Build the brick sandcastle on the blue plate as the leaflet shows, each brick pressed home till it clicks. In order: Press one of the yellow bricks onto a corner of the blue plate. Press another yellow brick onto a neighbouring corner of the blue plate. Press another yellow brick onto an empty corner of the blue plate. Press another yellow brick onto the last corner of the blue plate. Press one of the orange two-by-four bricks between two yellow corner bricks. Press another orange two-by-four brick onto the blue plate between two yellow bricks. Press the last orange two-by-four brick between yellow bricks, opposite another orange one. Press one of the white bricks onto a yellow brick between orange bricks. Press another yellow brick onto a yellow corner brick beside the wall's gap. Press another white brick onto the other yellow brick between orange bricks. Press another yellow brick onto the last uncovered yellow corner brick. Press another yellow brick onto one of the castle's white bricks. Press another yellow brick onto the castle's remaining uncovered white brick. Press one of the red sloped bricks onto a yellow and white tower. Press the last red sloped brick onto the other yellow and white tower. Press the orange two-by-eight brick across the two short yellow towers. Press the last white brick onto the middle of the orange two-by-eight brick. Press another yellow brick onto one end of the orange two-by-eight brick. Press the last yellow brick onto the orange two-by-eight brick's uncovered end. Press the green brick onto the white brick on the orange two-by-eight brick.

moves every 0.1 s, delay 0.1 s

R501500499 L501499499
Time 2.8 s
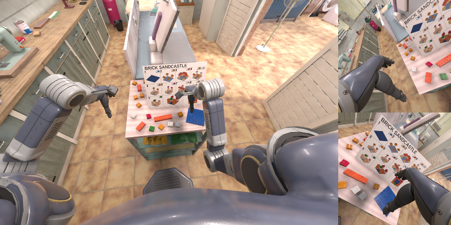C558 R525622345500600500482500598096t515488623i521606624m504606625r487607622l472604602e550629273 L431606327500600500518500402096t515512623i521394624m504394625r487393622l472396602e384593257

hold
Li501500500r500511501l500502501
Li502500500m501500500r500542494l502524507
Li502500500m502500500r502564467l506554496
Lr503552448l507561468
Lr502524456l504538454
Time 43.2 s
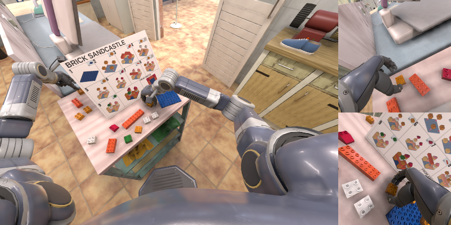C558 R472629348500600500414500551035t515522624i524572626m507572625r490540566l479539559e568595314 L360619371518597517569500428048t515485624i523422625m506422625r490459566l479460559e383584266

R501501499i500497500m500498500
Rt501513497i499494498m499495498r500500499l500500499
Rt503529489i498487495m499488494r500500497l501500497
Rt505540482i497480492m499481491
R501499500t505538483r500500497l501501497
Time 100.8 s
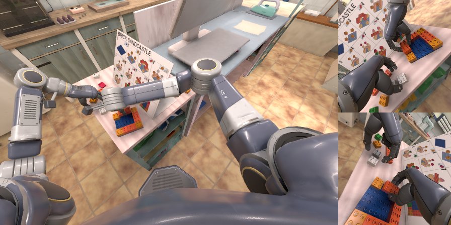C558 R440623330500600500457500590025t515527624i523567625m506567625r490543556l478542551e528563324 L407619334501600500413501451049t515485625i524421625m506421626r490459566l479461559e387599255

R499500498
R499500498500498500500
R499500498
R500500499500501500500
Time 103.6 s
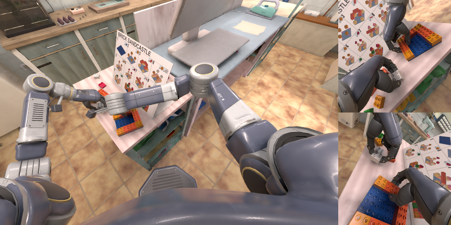C557 R439628331499600501457499590025t514526624i523566625m506566624r490543556l478542551e527567325 L407623335501600500413501452025t515472624i523432625m506432625r490460560l479460554e389601256

L499500500
L499505500
Lt504462482i498522492r500499499l500499499
hold
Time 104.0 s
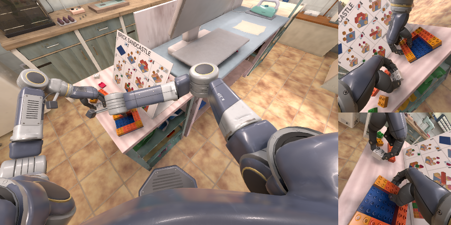C557 R439628331499600501457499590025t514526624i523566625m506566624r490543556l478542551e527567325 L407620335500600500413501452025t515472624i523432625m506432625r490459557l478459552e387599256

hold
Lt504461482r499499499
hold
L499501501
hold
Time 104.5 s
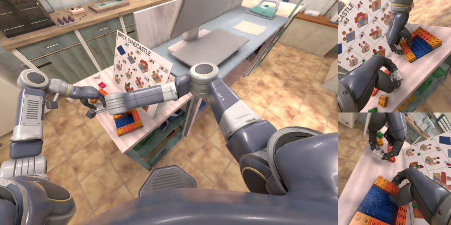C557 R439628331499600501457499590025t514526624i523566625m506566624r490543556l478542551e527567325 L407620335501600500413501452025t515472624i523432625m506432625r490457556l478458551e387599256

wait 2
R502516498
R502518498
R502518498
R502517498t504531488i499485495m500485494
R502509499t501511498i500495499m500495499
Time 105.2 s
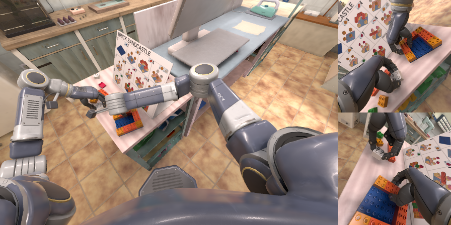C557 R438628332498600501457498590025t514526624i523566625m506566624r490543556l478542551e527567325 L407621336500600500413501452025t515472624i523432625m506432625r489457556l478458551e387599257

R502500499500500499500t500499500i500501500m500501500e501496501
R501499498t499498500i499502500m499502500
R501499498t499498500i499503500m500503500
Rt500497500i500504500m500504500
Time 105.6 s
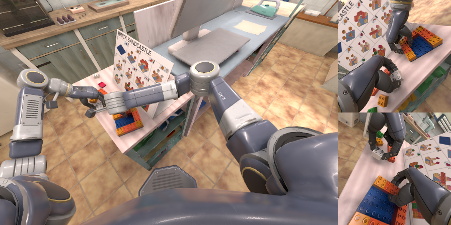C558 R439627331500600501457499590029t514523624i523568625m506568625r490543556l478542551e528565324 L407620335501600500413501452025t515472624i523432625m506432625r489457556l478458551e388599256

R502497499t501492500i500508500m500508500r500498504l501498503
R501492499500500501500t501494500i501506500m500506500l501497504
R502484497r500498507l500499504 L501499499
R511479485500498500500t500500501r500500504l500499502 L503493499
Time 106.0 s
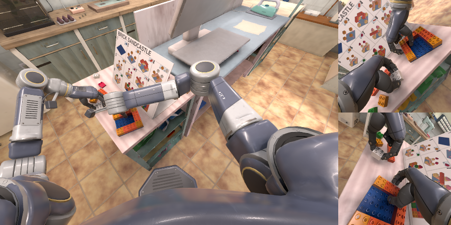C558 R439626330499600501457499590042t515517624i523575625m506575625r490542559l479540553e528565324 L407620335501600500413501452025t515472624i523432625m506432625r489457556l478458551e388599256

R521477473500496500500t500498500i500503500m500503500r500500504l501498503e513487504 L507485497
R529476465500495500500l501498503e518485505 L519478492500501501500
R534476464500495500500m500502501r500500502e522488505 L531474487500502501500t503461482
R539478466500495499500r500500502e525489505 L541477483
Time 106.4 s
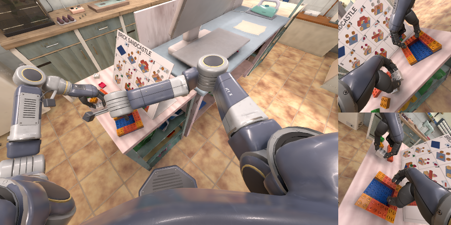C558 R447617321499600501453499588047t515516624i524578625m506578625r490541564l479538557e534560326 L411615334500600500412500452025t515472624i523432625m506432625r489457556l478458551e387598256

R541478471500495499500l500501501e528488503 L547483481500501500500e502502501
R545480475500494499500r500499501e534490502 L549491480e507509503
R548480480499494500500l500501501e541490501 L549494480500502499500e510511505
R551482487499495499500e550491497 L551499479e511511505
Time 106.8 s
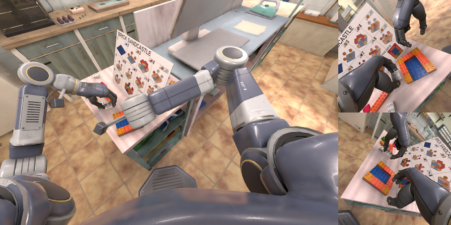C558 R464607308499600501446498584048t515515624i524578625m506579626r490541566l479539559e546555328 L430607326499600500411500453025t514472624i523432625m506432625r489457556l478458551e388600257

R553484494500495499500e560494493 L550503479
R553487502500494499500e571500485 L548509480500501500500
R553490509499494499500e578504473 L544515482500502500500
R551494518499495500500e581510460 L532521487
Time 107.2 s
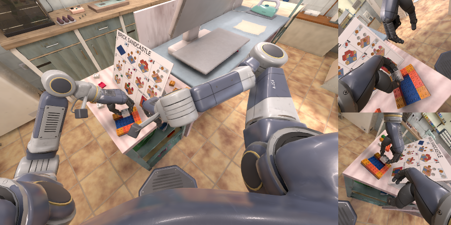C558 R486600306499600501439499579048t515515624i524578625m506579626r490540566l479539559e571552325 L451609318500600500411500455025t514472624i523432625m506432625r489457556l478458551e393605258

R547497525500495500500 L519524492
R542500532500494499500 L508520496
R537503538500494499500 L501514498
R531507544500495500500e529517463 L499507499500501500500
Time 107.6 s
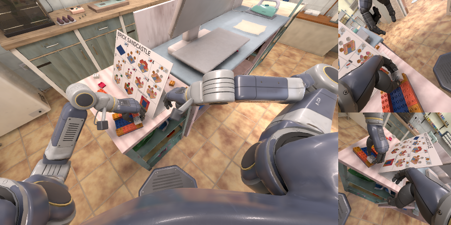C558 R506599316499600500432499574048t515515624i524578625m506579626r490540566l479539559e602558306 L460618314500600500410500456025t514472624i523432625m506432625r489457556l478458551e398611255

R524511547500495500500e515514478
R516514549501494499500e503512494
R509516550501494499500e493512507
R501517550501495499500e488511515
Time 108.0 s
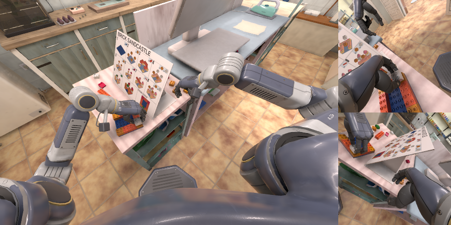C558 R517603337499600500427500568048t515515624i524578625m506579626r490540566l479539559e610565295 L460620314500600500410500457025t514472624i523432625m506432625r489457556l478458551e399612254

R495518549501495500500e483510520 Lt505462483
R490518548501494500500
R486518545501495500500 L500500499
R484516537501496499500
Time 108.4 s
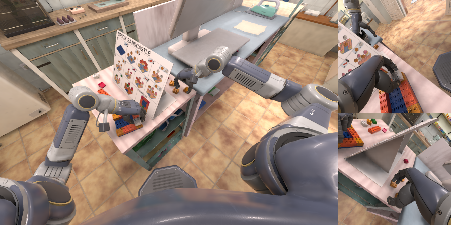C558 R515611359500600500421500562048t515515624i524578625m506579626r490540566l479539559e603570303 L460620314500600500410500457025t514472624i523432625m506432625r489457556l478458551e399612254

R484513529501496500500
R488510518501497500500e483503513
R494507509
R497503503
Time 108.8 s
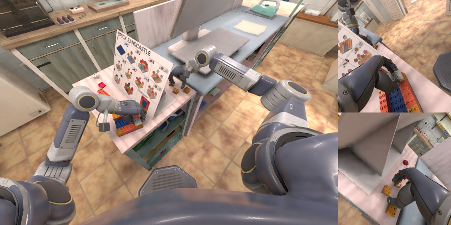C558 R510618372500600500418500557048t515515624i524578625m506579626r490540566l479539559e593573311 L460620314500600500410500457025t514472624i523432625m506432625r489457556l478458551e399612254

hold
R500499499
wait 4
R499499498 L500499498
hold
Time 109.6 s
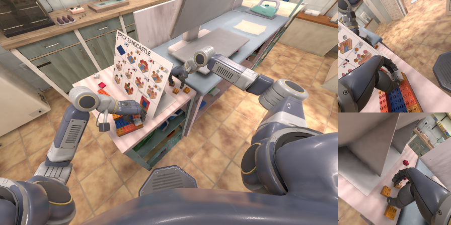C558 R509619373500600500418500557048t515515624i524578625m506579626r490540566l479539559e592573312 L460620314500600500410500457025t514472624i523432625m506432625r489457556l478458551e399612254

hold
Lt506462483
hold
R500504499 L500501499
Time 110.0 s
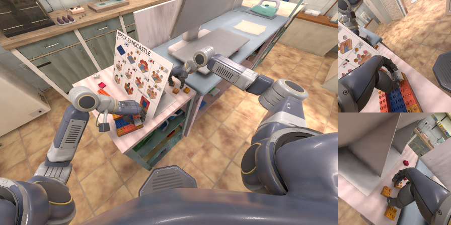C558 R509619373500600500418500557048t515515624i524578625m506579626r490540566l479539559e592573312 L460620314500600500410500457025t514472624i523432625m506432625r489457556l478458551e399612254

R500513499 L500503498500499500500
R500520499t500503500i500499500m500498499 L500505499
R500521499t501511499i500495500m500494499r500500499l500500499 L501506501
R500517499t500507500i500493500m500492500r500500501l501500500 L500504500
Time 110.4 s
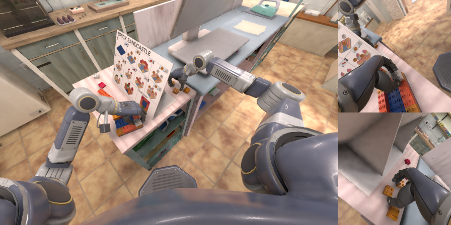C558 R509624373500600500418500557048t515515624i524578625m506578625r490540566l479539559e592576311 L460621314500600500410500456025t515472624i523432625m506432625r489457556l478458551e399613253

R500511499t500511500i500489500m500489500 L498501497
R500505499t500509500i500489500m500489500r500500501l500500501e499500501 L498501497
R500501499t500508500i500490500m500495500 L501501501
Rt501507498i499498499m500496498r500500499 L502503503
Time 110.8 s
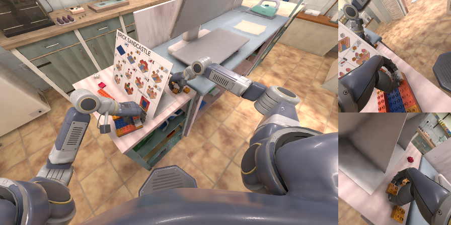C558 R508629373500600500418500557028t515525624i524568625m506568626r490540567l479539559e591578311 L460622314500600500410500456025t515472624i523432625m506432625r489457556l478458551e400614252

Rt502524492i498492497m500490495r500500497l500500497 L501507501
Rt505538484i498485494m499483492l501500497 L500511499
Rt504538483i498482494m499481492r500500497 L499512499
R499496500t504538483i498479493m499479491r500500497l501501497 L499513499t505460481i498520493
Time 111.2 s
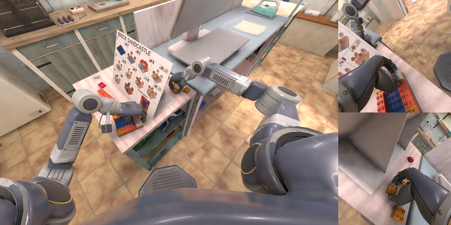C558 R508629373500600500418500557026t515527624i523568625m506568625r490540564l479539557e591578311 L460623315500600501410501456025t515473624i523433625m506433625r489457556l478458551e400614252

R499489500r500500497
R499480500r500500497
R500473500r500500497l500500498
R500477500
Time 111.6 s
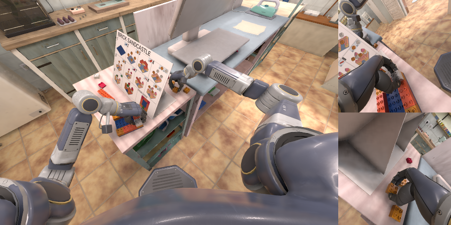C558 R508625374500600500418500557025t515527624i524567625m507567625r490540561l479540555e591576312 L460624315501600501410501456025t515473624i523433625m506433624r489457556l478458551e400615252

R499493500t505539482i497480493r500501497l500500498
R499503500
R499504500
Rr499501499l500501499
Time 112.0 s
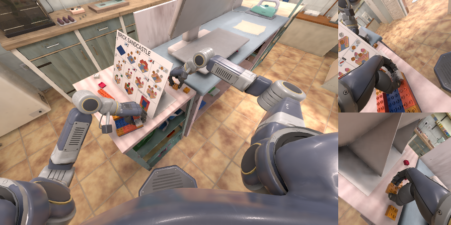C558 R508620374500600500418500557025t515527624i524567625m507567625r491541558l479540552e591574313 L460623315501600501410501456025t515473624i523433625m506433624r489457556l478458551e400614252

R500500500
hold
Rr500501499l500501499
hold
R499500501
hold
R499500501
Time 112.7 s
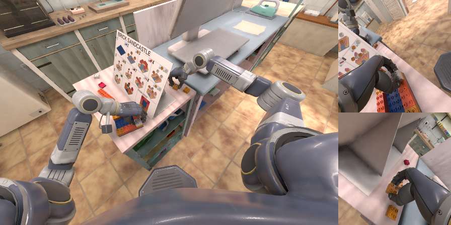C558 R508620374500600500418500557025t515527624i524567625m507567625r490542556l478542551e591575312 L460623315501600501410501456025t515473624i523433625m506433624r489457556l478458551e400614252

hold
hold
R505498494500499500500e506498496 L499506499499500500500t504468488i498515496m500515495
R511496486500496500500e514497490 L500500499500500500500t501489498i499505499m500505499
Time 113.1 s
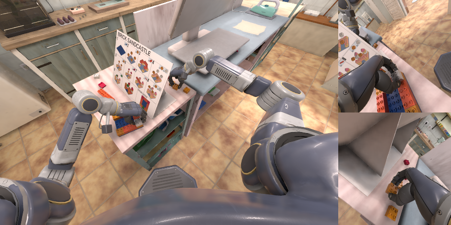C558 R508620374500600500418500557025t515527624i524567625m507567625r490542556l478542551e591575313 L460623315501600501410501456025t515473624i523433625m506433624r489457556l478458551e400614252

R520492474500493500500e523498481 L500500498t500501500i500499500m499500500
R526488462500491500500e527502474 Lt500502500i500498500m499498500
R525487453500490500500e529502469 L500500498t500503500i500497500m500497500
R521487449499489500500e527501468 L500499499t500503500i500496500m500496500
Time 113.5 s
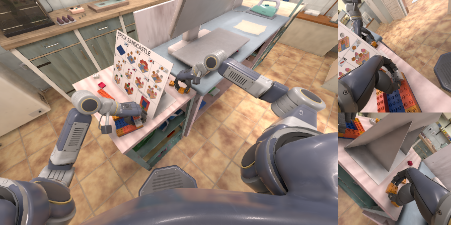C558 R518617361500600501412500548025t515527624i524567625m507567625r490542556l478542551e601574304 L460623314501600501410501456030t515476624i523431625m505431625r489457556l478458551e400614251

R514488446499489500500e522500470 L500493499t500509500i500492500m501492500r500501502l501502502
R507489445499489500500e519500472 L498486500t500506500i500495500m501495500r500502506l500501503
R500490444499489500500e513499478 L489479505r500500505l501502506
R493491444500488499500e509500484 L477475511t500498500i500499500r500501508l501501507
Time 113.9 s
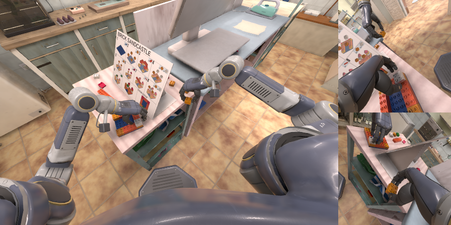C558 R523612338500600501406499533025t515527624i524567625m507567625r490542556l478542551e611574290 L460619315501600501410501456044t515483624i523424625m506424625r490459560l478460554e399613253

R485493446500488500500e504499492 L465480517t501493500i500502500m500502500r500501505l501501504
R478494448499489500500 L458488520t500498500l500500502
R472495451499489500500 L455493522500499500500t501495500i500503500m500503500
R467496454499489500500 L454495522t500502500i500501500m500500501
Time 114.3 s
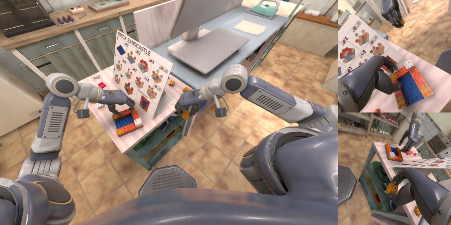C558 R516609315500600501401500516025t515527624i524567625m507567625r490542556l478542551e614574286 L444611323501600501410501456038t515479624i523426625m506426625r490460566l479461559e393606257

R463497458499489500500e478493537 L454498522m500499500e488484503
R459499461500489500500e467491546 L454500523m500499500
R455500466500489500500e455493551 L454502523
R451501472500489501500e446495550 L456503522499499500500
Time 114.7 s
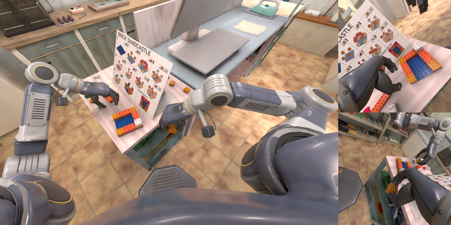C558 R500608297500600501400500500025t515527624i524567625m507567625r490542556l478542551e604571302 L424611333501600501411501455039t515480624i523426625m507426625r490460566l478461559e388599258

R448503479500489501500 L457505521
R447504484500489500500 L459508520
R446505491500489500500 L465511517
R445506499500489501500e442502518 L475513512
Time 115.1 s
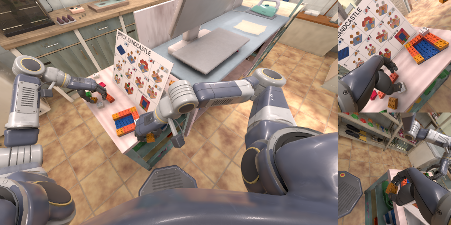C558 R477609289501600500401501483025t515527624i524567625m507567625r490542556l478542551e578569321 L406614342501600499411501455039t515480624i523426625m507426625r490460566l478461559e386593263

R446507507500489501500e448502511 L486512506
R449508514500489501500e451505505 L496509502
R452509521500489501500e456508501 L501505500
R456509526500489501500e461506499
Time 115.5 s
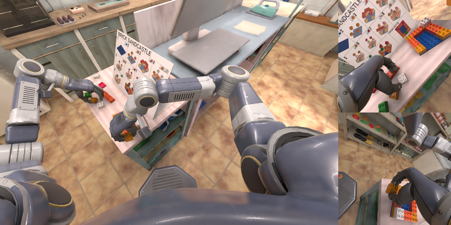C558 R454613293501600500406501467025t515527624i524567625m507567625r490542556l478542551e553570326 L400619345501600500411501455039t515480624i523426625m507426625r490460566l478461559e387591265

R464510526500491501500
R475510522500493501500 L501499499500500501500
R488511513
R497511505
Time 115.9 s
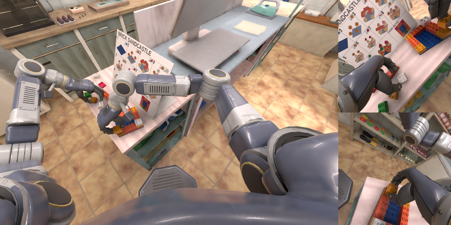C558 R440617303501600500411501455025t515527624i524567625m507567625r490542556l478542551e539573325 L400619344500600500411500455039t515480624i523426625m507426625r490460566l478461559e387591265

R501507500501500501500
hold
hold
hold
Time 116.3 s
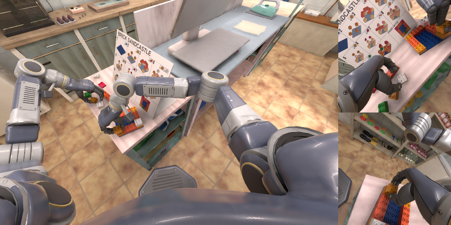C558 R439620303500600500411500455025t515527624i524567625m507567625r490542556l478542551e538575325 L400619344500600500411500455039t515480624i523426625m507426625r490460566l478461559e387591265

hold
R502499499 L502499499
R503499499
hold
R502499499
hold
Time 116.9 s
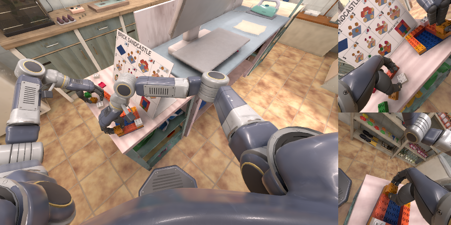C558 R440620303500600500411500455025t515527624i524567625m507567625r490542556l478542551e538575325 L400619344500600500411500455039t515480624i523426625m507426625r490460566l478461559e387591265

hold
R502502499 L502508500500499500500
R503504499499500500500 L502517500
R501506499 L502520499
R499505500 L502518499t500496500i500503500m500504500
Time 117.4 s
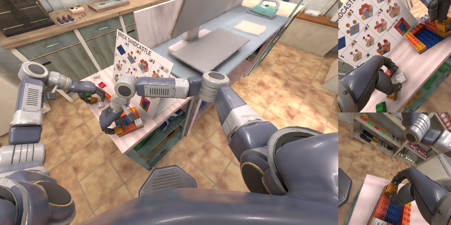C558 R440620303500600500411500455025t515527624i524567625m507567625r490542556l478542551e539575325 L400622345500600500411500454039t515480624i523426625m507426625r490460566l478461559e388593264

R502503499 L501513499t500488500i500511500m500512500
R505501499 L501508499m500512500
R502501499 Lt500497500i500501500m500502500
R497502499 L501502499500499500500t502482494i499506497m499506496r500500498l501500499
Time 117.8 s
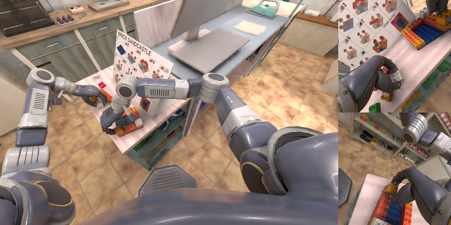C558 R440622303500600499411500455025t515527624i524567625m507567625r490542556l478542551e539576324 L401628345501600500411501454028t515475625i524432626m507433626r490460566l478461559e389596263

R497505500 Lt504467487i498513495m499513493r500500497l501500497
R500509500 L501500499t505460482i498518494m499518492
R502512500e502503499 L501493500t504463483m499518492r500500497l501500497
R502513501 L501485500t504462483i498520494m499520492r500500497
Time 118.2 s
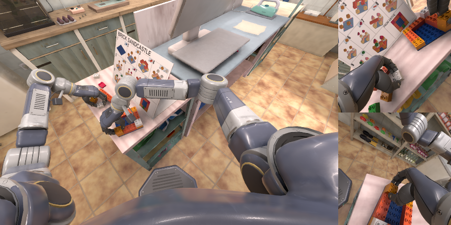C558 R439623303500600499411500455025t516527624i524567625m507567625r490542556l478542551e538577324 L400629345501600500412501453025t515473624i523432625m506432625r490460563l479461557e389596263

R502513501 L501476500l501499498e493487503
L501473499i498521493r500499497l500500498
L499485500
L499500501r500499497l500500498
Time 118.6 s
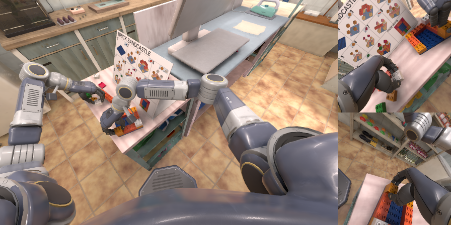C558 R439623304499600499411499455025t516527624i524567625m507567625r490542556l478542551e538577325 L400620345500600500412500453025t515472624i523432625m506432625r490460560l479460554e386592265

L500505500
hold
Lm499520491r500499498l500499499
hold
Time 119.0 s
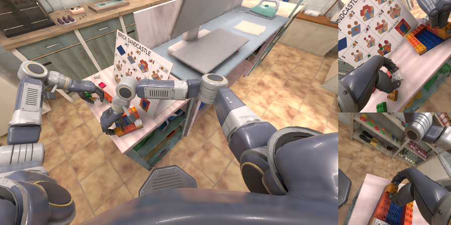C558 R439623304499600499411499455025t516527624i524567625m507567625r490542556l478542551e538577325 L400620345501600500412501453025t515472624i524432625m506432625r490459557l478460552e386592265

hold
Lr500498499l500499499
hold
L499500501
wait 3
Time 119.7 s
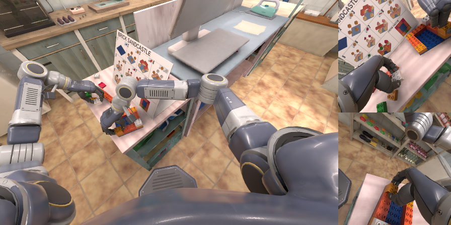C558 R439623304499600499411499455025t516527624i524567625m507567625r490542556l478542551e538577325 L400620345501600500412501453025t515472624i524432625m506432625r490457556l478458551e386592265

R502506500t502521493i499490497m499489496 L507499498
R501500499500500500500t501500500i500499500m500499500 L516498496
R501499499t500498500i500501500m500501500 L528496494500501500500
Rt500498500i500503500m500503500 L540492491
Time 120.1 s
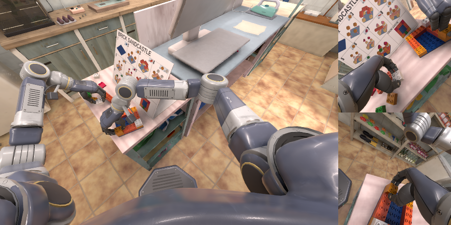C558 R439623303499600499411499455028t516525624i524568625m507568625r490542556l478542551e538577324 L405620344501600500412501453025t515472624i524432625m506432625r490457556l478458551e387593264

R502499499t500498500i500504500m500504500 L548489489500501500500
R502498499t500492500i500508500m500508500r500499502l500499501 L551489489500501500500e506507502
R501492499t499493500r500497503l501497503 L551489489500501500500e506504504
R503485498i500503500m500503500r500499506l500499504 L550490489500501500500e508504507
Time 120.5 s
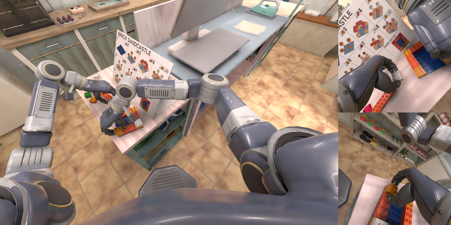C558 R439622303499600499411499455039t516520624i524574625m507574625r490541557l478541551e538577324 L425616340500600500411500455025t515472624i524432625m506432625r490457556l478458551e390597263

R514480490502503500500t499499500r500499504l500499503 L549492489500501500500e509505509
R528478482503505499500t500498500i500502500m500502500r500500503l500501504 L548496490500501500500e510505510
R539478479503506499500r500500502l501499504 L538505492e509508505
R545480480503507499500r500500502l501499504 L524514494500501499500
